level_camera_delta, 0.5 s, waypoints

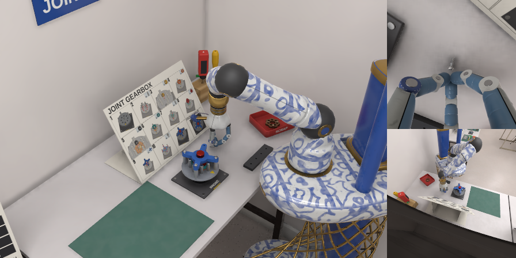R 88 1120 1334, 1 100 0, 55 -1 83, 0, tips 0 -10 145, 9 2 144, -5 2 143. Base. Camera 1148, 0 62 78, 100 0 0

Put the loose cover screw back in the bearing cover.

R499471497488545485499t500503499i494500498m503499499 B500500500
